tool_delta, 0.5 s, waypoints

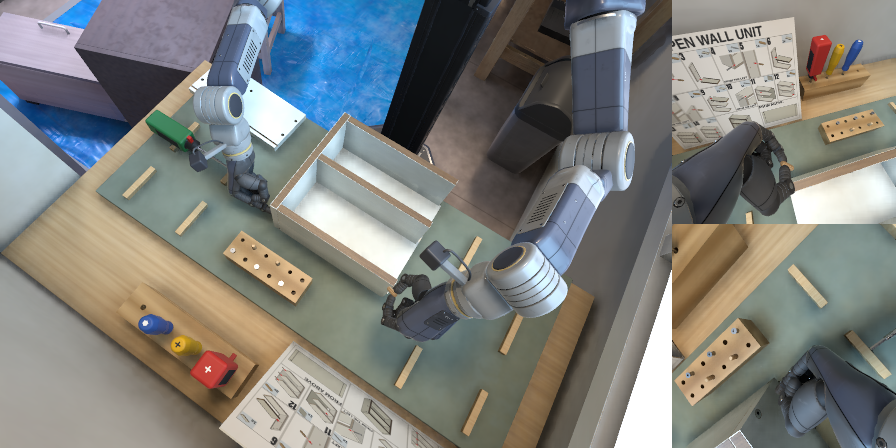R -88 769 323, 72 50 -48, -58 82 -2, 0, tips 21 44 80, 17 48 125, 6 43 74, -10 40 67, -22 39 60. L 141 638 119, -24 82 52, 47 -37 80, 0, tips 18 -36 106, 19 -54 108, 6 -45 65, -10 -42 57, -22 -41 52. Base. Camera 840, 7 93 35, 100 -7 0

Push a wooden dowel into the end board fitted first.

R500501500499500500500t500500500i499500500m500500500r500500500l500500500 L443515478489526468501t500497498i501504498m500500500r500500500l500500500 B500500500
